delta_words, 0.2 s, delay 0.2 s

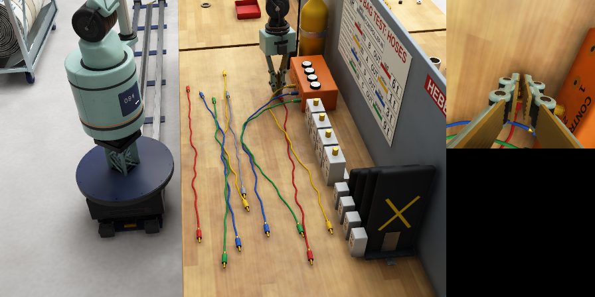R 167 1069 1609, 2 100 -9, 97 0 26, 6. Base. Camera 1895, -3 65 76, 100 4 0

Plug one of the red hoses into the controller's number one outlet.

R left 1 away 6 tipaway 0 close 6 B500500500
